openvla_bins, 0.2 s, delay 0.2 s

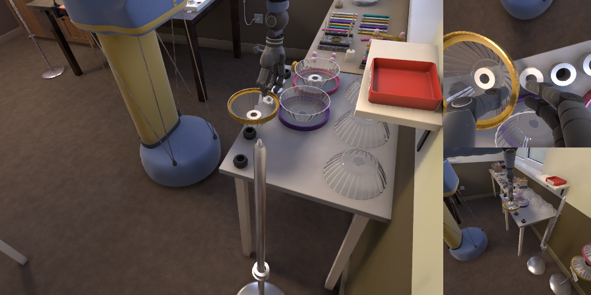R 189 -231 1134, 1 78 63, 70 -46 55, 27, tips 0 -26 177, 15 24 178, -15 24 178. Base. Camera 1500, -10 -69 -71

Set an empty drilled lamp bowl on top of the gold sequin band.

128 127 127 128 128 128 45 128 128 128 128 128 128 128 128 128 128 128 128
